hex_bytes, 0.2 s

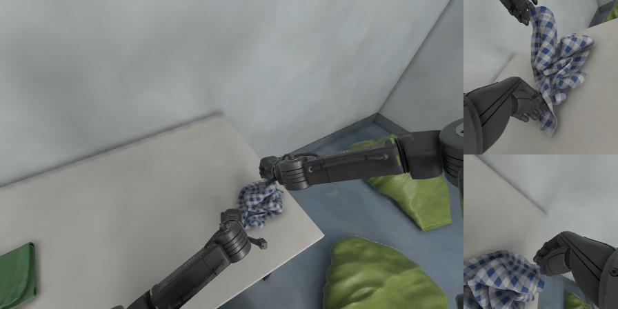R 109 567 396, -2 100 8, -27 -9 96, 0, tips 13 46 99, 19 46 105, 4 47 105, -11 42 103, -23 43 92. L 12 675 276, 0 100 5, 1 5 -100, 0, tips 12 -53 99, 18 -41 105, 3 -41 105, -11 -38 102, -23 -40 92. Base. Head 0 49. Camera 1489, 0 75 66, 100 0 0

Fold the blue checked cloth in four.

800800800800800800FFF8008008008008008008008008008008008008008008007FE8007F0800800800FFF800800800800800800800800800800800800800800800800800800800800
